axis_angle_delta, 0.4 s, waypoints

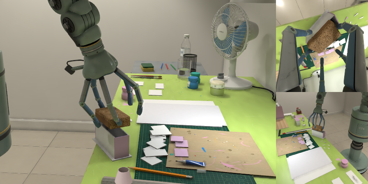R 285 -483 114, 35 -9 -93, 87 -35 35, 110, tips 0 -63 191, 78 -25 191, 36 49 191, -36 49 191, -38 -12 192. Camera -274 -1178 455, 64 71 -29, 74 -67 2

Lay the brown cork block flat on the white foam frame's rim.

position: 0.0 0.8 -1.7; rotation: 0.86 -0.23 -0.45 1.7; gripper: 11.0; thumb: 0.0 0.0 0.0; index: -2.2 0.7 0.2; middle: 0.0 0.0 0.0; ring: 0.0 0.0 0.0; little: 2.1 0.7 -0.5
